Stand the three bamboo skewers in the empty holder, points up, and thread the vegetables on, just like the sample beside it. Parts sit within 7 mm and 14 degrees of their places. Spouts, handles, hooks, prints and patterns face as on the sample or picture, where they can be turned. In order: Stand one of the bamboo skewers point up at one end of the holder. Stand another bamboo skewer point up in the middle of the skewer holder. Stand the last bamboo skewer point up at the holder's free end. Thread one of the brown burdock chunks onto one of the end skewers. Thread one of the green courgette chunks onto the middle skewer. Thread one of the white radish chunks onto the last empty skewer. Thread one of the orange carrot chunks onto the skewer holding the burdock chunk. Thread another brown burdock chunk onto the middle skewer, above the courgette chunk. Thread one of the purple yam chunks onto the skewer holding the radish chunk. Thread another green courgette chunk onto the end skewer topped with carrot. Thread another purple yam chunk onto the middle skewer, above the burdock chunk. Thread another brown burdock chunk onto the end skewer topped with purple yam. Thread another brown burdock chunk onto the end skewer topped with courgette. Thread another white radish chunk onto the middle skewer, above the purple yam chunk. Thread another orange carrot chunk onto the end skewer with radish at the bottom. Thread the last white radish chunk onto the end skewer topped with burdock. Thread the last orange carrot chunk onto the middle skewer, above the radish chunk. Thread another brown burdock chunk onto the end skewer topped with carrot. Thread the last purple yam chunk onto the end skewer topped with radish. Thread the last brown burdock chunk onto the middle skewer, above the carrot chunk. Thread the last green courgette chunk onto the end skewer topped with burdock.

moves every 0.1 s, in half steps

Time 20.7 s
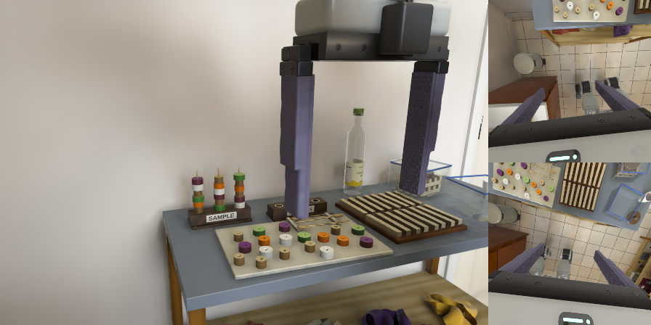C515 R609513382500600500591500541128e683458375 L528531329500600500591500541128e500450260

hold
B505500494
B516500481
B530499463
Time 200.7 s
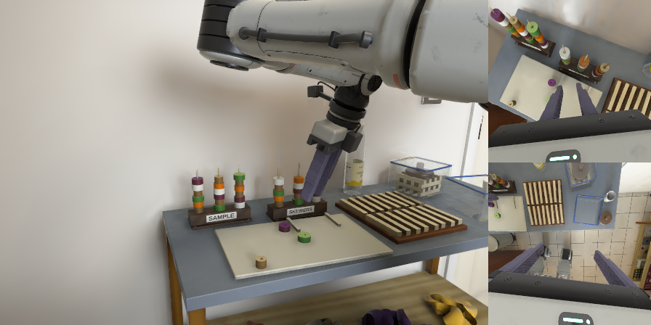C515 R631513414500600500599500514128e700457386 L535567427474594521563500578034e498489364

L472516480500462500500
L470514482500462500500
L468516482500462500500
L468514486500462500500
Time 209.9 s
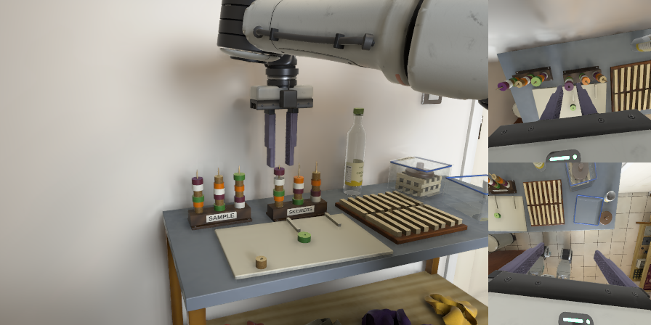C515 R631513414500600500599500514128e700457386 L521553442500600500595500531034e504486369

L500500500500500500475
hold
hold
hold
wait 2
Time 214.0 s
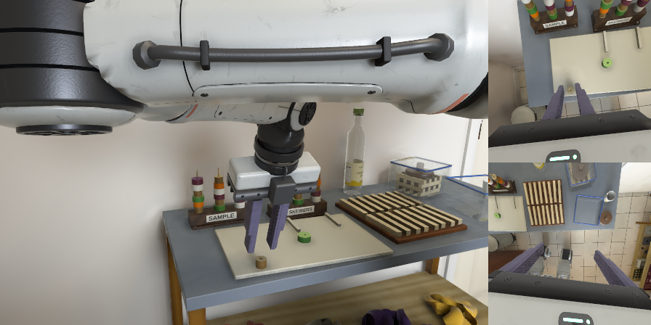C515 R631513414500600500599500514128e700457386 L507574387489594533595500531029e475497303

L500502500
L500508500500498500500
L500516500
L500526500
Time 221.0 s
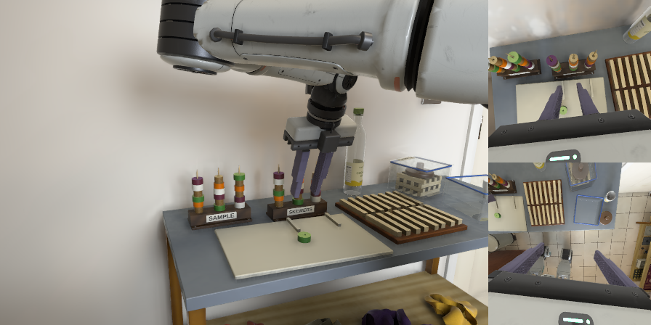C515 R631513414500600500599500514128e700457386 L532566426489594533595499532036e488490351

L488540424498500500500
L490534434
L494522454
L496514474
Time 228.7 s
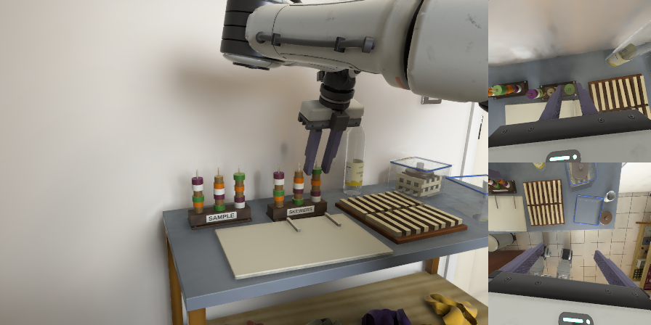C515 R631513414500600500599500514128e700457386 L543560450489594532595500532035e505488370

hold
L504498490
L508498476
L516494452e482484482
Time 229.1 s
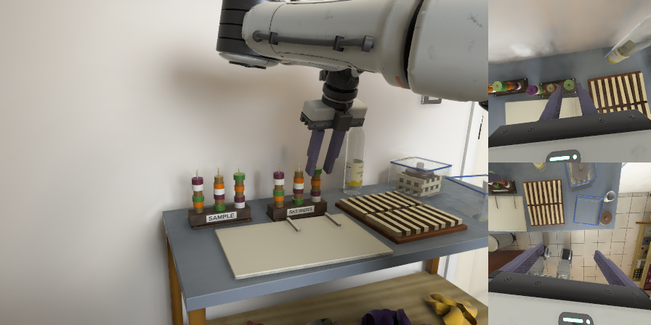C515 R631513414500600500599500514128e700457386 L544559447489594532595500532035e504488369

L524488432500500500510
L528474418
L530462416
L528458420
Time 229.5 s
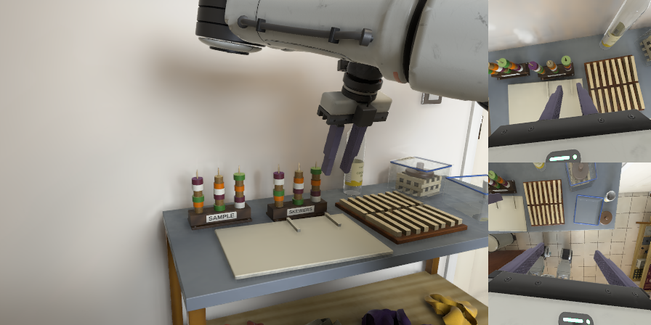C515 R631513413500600500599500514128e700457386 L550553429489594533595500532039e498484363

L524460430
L516472450
L510484470e496486492
L504492486e500488496
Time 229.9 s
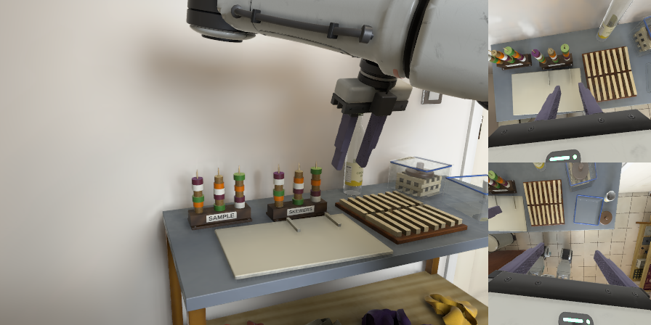C515 R631513414500600500599500514128e700457386 L553547420489594532595500532045e496480359

hold
hold
hold
hold
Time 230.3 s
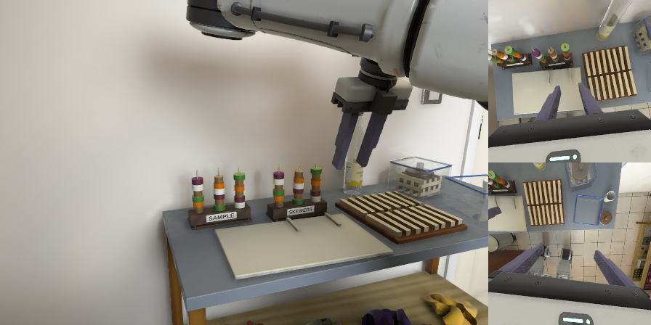C515 R631513414500600500599500514128e700457386 L553547420489594532595500532045e496480359

hold
hold
hold
hold
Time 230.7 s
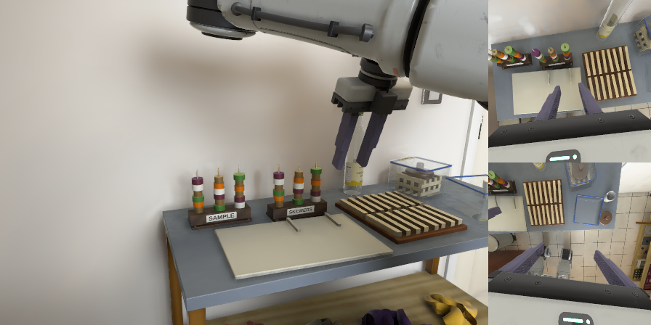C515 R631513414500600500599500514128e700457386 L553547420489594532595500532045e496480359

hold
hold
hold
hold
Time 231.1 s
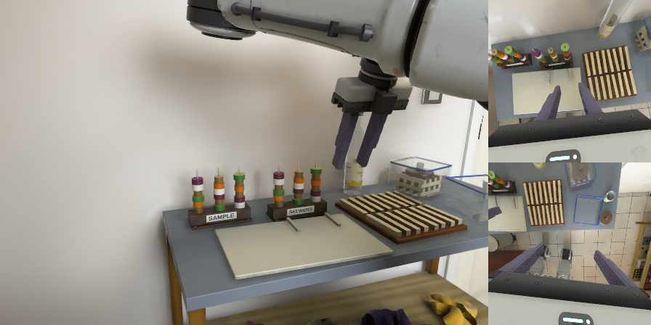C515 R631513414500600500599500514128e700457386 L553547420489594532595500532045e496480359

done
